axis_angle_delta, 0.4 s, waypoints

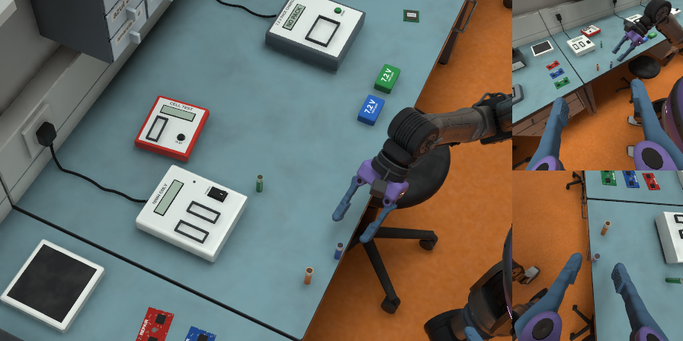R 387 -276 90, 56 30 -77, 47 -88 1, 50. L 416 66 277, 20 -81 -54, -93 -34 17, 100. Camera 833 337 1374, -20 -51 -84, -95 33 3

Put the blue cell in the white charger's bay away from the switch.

right position: 2.2 1.1 -5.4
left position: 0.0 0.0 0.0
